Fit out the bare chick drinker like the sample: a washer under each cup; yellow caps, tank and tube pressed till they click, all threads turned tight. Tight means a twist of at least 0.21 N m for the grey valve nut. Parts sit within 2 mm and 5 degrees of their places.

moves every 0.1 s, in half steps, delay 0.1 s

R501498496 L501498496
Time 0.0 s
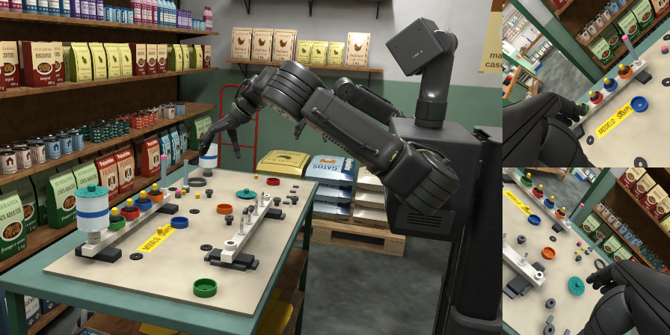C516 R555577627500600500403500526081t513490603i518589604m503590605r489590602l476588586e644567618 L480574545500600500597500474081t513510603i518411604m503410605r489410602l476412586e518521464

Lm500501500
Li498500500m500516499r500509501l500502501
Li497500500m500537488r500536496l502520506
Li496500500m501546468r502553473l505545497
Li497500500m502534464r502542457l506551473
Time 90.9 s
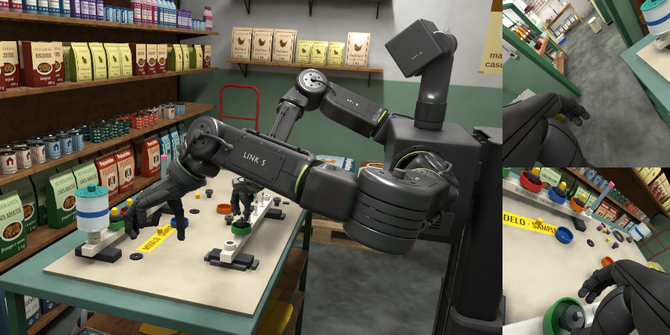C516 R496616543500600500454500589040t509512604i520565605m506565605r491535550l482534545e544528572 L459582430500600500600500495069t513502605i520420605m505420605r492467555l482467550e543548383

R502482501500466500500t503500500m499502500e515484521
R503488503500456500500r500501503l500500501e517494534
R503486503500452500500r500500502
R504486501500450500500l501500501
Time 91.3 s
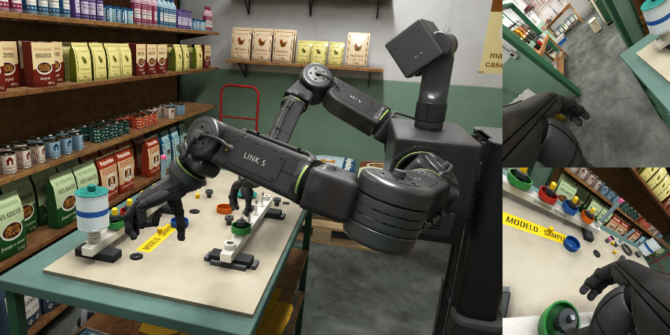C516 R496613543500600501433500574042t512512604i520566605m505567605r491535554l481534548e547526576 L459582430500600500600500495069t513502605i520420605m505420605r492467555l482467550e543548383

R503486499498450499500l500500501
R503486499498450499500r500499501l500500501
R502486501498450499500
R503486503499448502500l501500501e524514554
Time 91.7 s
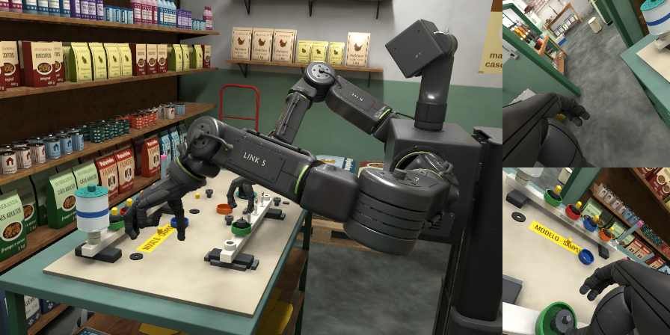C516 R496612543501600500417500556042t512512604i520566605m505567605r491534555l481534549e550525582 L459582430500600501600500495069t513502605i520420605m505420605r492467555l482467550e543549383

R503486503499448502500e525526563
R503486503499450502500e525528563
R503486503500450500500l500499501e526532561
R502488501498450499500e526528555
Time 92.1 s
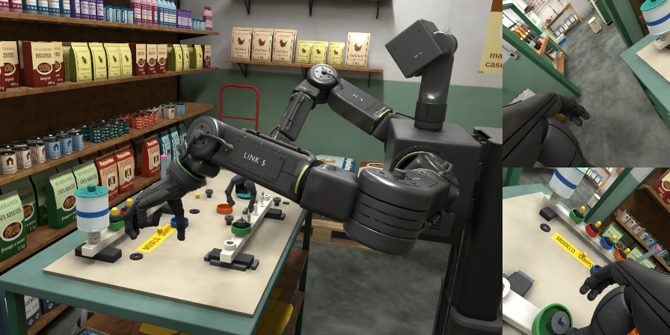C516 R496609543500600500405500530042t512512604i520566605m505567605r491534555l482533550e554528592 L459582430500600500600500495069t513502605i520420605m505420605r492467555l482467550e543548383

R504488501500452500500
R502488501499456502500
R503490503499464502500
R501492503497472501500
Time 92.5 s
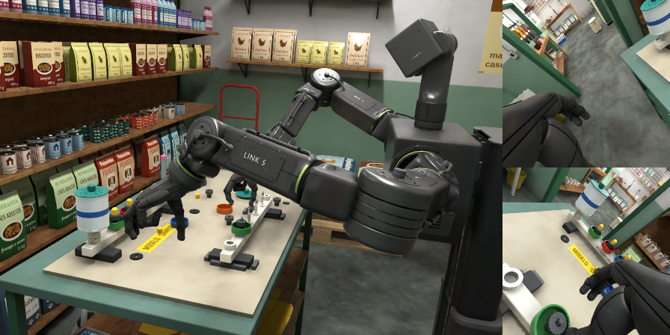C516 R496608543500600500400500505042t512512604i520566605m505567605r491534555l482533550e558531599 L459582430500600500600500495069t513502605i520420605m505420605r492467555l482467550e543548383

R504494501498482499500
hold
hold
hold
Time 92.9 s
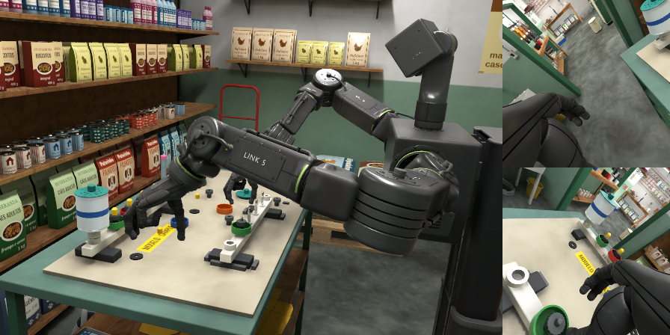C516 R496607543500600500400500497042t512512604i520566605m505567605r491534555l482533550e560531600 L459582430500600500600500495069t513502605i520420605m505420605r492467555l482467550e543548383

hold
R501500503 B502504502
B507514507
R500500500 B514528513
B520541519
